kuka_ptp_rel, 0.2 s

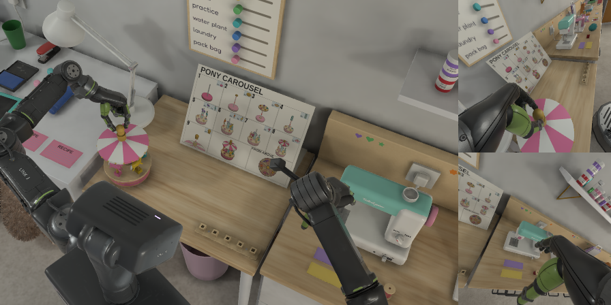R joints 109 38 -75 106 -103 97 -115, 484 -129 360, 0 0 -100, 100 0 0, 96, tips 15 -12 123, 21 106 124, 4 106 125, -13 107 122, -28 104 102. L joints 93 94 -90 74 129 -78 -39, 370 539 189, -14 -34 -93, -92 39 -1, 12, tips 14 -27 124, 15 -63 126, 7 -45 63, -10 -43 56, -22 -42 51. Torso joints 357. Base. Camera -112 -392 1329, 45 43 -78, 72 -70 3

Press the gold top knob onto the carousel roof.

L: PTP_REL {A1 -0.18, A2 -0.03, A3 -0.21, A4 -0.20, A5 0.20, A6 0.18, A7 -0.37}
L: GRIP(0.0)
